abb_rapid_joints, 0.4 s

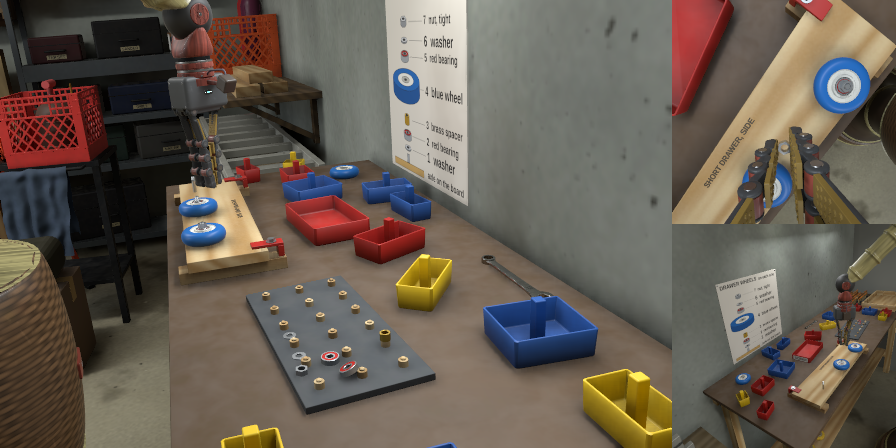R joints -20 -2 33 104 -1 45 -99, 472 158 132, 0 -1 -100, -87 -50 1, 12. Torso joints 210. Base. Camera 274 -959 387, 35 88 -31, 92 -39 -7
MoveAbsJ [-19.9,-1.9,33.2,103.7,-0.7,45.1,-99.3], vmax, fine, tool0;
g_MoveTo 11.7;
Set_torso [210.1];
Set_base [0.0,0.0,0.0];

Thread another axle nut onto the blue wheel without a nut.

MoveAbsJ [-28.2,0.7,33.4,101.4,-0.1,44.5,-121.7], vmax, fine, tool0;
g_MoveTo 7.3;
